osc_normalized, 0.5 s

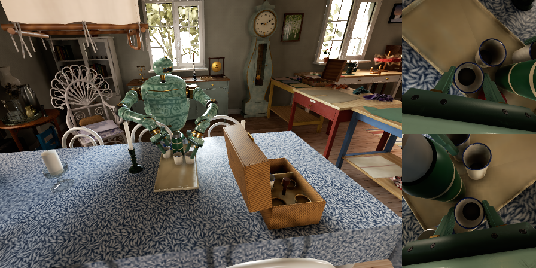R 655 48 59, 22 45 -87, 90 -43 1, 56. L 734 195 60, 27 -43 -86, -84 -54 0, 57. Base. Camera 1724 236 683, -90 3 -44, 5 100 -3

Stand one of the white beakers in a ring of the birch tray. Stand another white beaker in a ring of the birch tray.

[-0.012, -0.057, 0.225, 0.002, 0.016, -0.008, 0.09, -0.037, 0.044, 0.228, 0.000, 0.000, 0.000, 0.08, 0.000, 0.000, 0.000]
